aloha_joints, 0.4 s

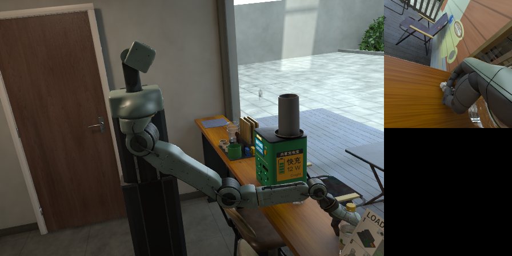R joints -74 45 51 -7 -59 12, 302 753 -2, 0 1 -100, 44 90 1, 0, tips 22 44 129, 25 62 130, 9 53 82, -13 49 73. Torso joints 672. Base. Camera 1260 7 881, -94 15 -31, 19 98 -11
[-1.288, 0.792, 0.884, -0.123, -1.035, 0.205, 0.00, 0.022, 0.044, 0.129, 0.025, 0.062, 0.130, 0.009, 0.053, 0.082, -0.013, 0.049, 0.073, 0.672, 0.000, 0.000, 0.000]

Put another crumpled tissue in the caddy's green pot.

[-1.288, 0.789, 0.922, -0.121, -1.071, 0.200, 0.00, 0.023, 0.051, 0.125, 0.026, 0.055, 0.127, 0.009, 0.054, 0.076, -0.013, 0.050, 0.068, 0.672, 0.000, 0.000, 0.000]
